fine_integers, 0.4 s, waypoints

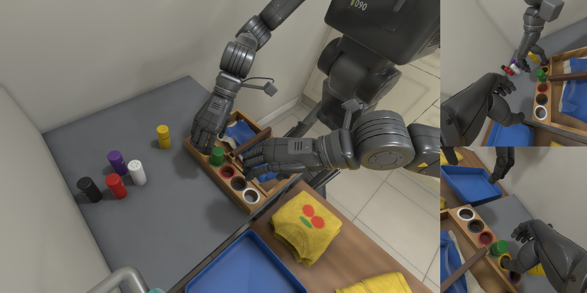R 539 13 123, 0 0 -100, 87 49 0, 53, tips 15 13 124, 21 81 125, 4 81 125, -13 81 121, -27 83 110. L 510 181 192, 12 -12 -98, -69 70 -17, 55, tips 15 -12 124, 21 -82 125, 4 -82 125, -13 -83 122, -27 -85 109. Base. Camera 764 342 608, -37 -50 -78, -86 51 8
53896,1318,12263,15852,27102,-57,5288,1484,1287,12396,2096,8063,12524,360,8085,12528,-1259,8136,12126,-2733,8340,10965,50995,18054,19209,-11646,28366,-2484,5506,1532,-1172,12438,2105,-8152,12499,401,-8204,12501,-1259,-8266,12153,-2722,-8457,10934,0,0,0

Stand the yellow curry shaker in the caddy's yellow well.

56522,-3022,12575,15713,27198,-58,5411,1495,1271,12395,2096,8147,12524,361,8205,12529,-1257,8243,12127,-2731,8372,10966,51094,18035,19250,-11860,28266,-2470,5552,1458,-1210,12437,2099,-8130,12499,404,-8223,12505,-1200,-8135,12157,-2721,-8452,10937,51,-58,-3
